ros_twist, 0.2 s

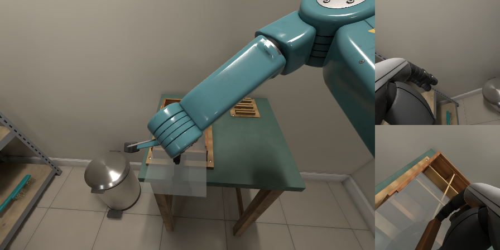R 477 -105 86, 0 -1 -100, 91 -42 0, 36, tips 15 11 125, 15 80 125, 7 45 63. L 438 360 472, 0 0 -100, -100 0 0, 96, tips 15 12 123, 21 -106 124, 4 -106 125. Base. Head -20 46. Camera 197 -28 482, 66 -24 -72, -35 -94 0

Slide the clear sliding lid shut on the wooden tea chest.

right_twist: {linear: {x: 0.161, y: -0.068, z: 0.001}, angular: {x: 0.00, y: 0.00, z: 0.00}}
right_gripper: {position: 0.021}
right_thumb: {thumb_x: 0.000, thumb_y: 0.000, thumb_z: 0.000}
right_index: {index_x: 0.000, index_y: 0.000, index_z: 0.000}
right_middle: {middle_x: 0.000, middle_y: 0.000, middle_z: 0.000}
left_twist: {linear: {x: 0.000, y: 0.000, z: 0.000}, angular: {x: 0.00, y: 0.00, z: 0.00}}
left_gripper: {position: 0.096}
left_thumb: {thumb_x: 0.000, thumb_y: 0.000, thumb_z: 0.000}
left_index: {index_x: 0.000, index_y: 0.000, index_z: 0.000}
left_middle: {middle_x: 0.000, middle_y: 0.000, middle_z: 0.000}
cmd_vel: {linear: {x: 0.000, y: 0.000}, angular: {z: 0.00}}
head: {pan: 0.00, tilt: 0.00}
